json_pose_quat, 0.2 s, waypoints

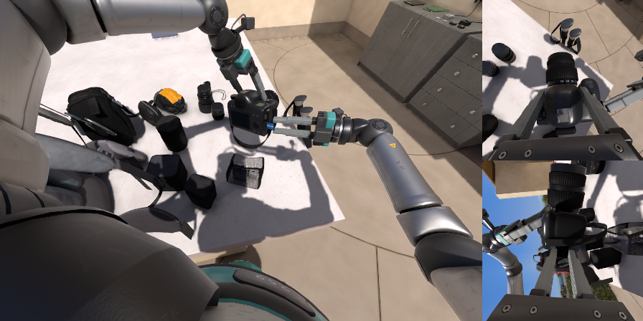R 447 58 309, -6 98 -17, -21 -18 -96, 23. L 520 159 333, 29 -32 -90, -27 -93 24, 72. Camera 78 26 652, 53 20 -82, 36 -93 0
{"right": {"position": [0.447, 0.058, 0.309], "rotation": [0.637, -0.764, 0.063, 0.089], "gripper": 0.023}, "left": {"position": [0.520, 0.159, 0.333], "rotation": [0.145, 0.968, -0.113, 0.169], "gripper": 0.072}}

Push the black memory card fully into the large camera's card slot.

{"right": {"position": [0.447, 0.059, 0.310], "gripper": 0.017}, "left": {"position": [0.518, 0.159, 0.336], "rotation": [0.148, 0.968, -0.113, 0.169], "gripper": 0.062}}
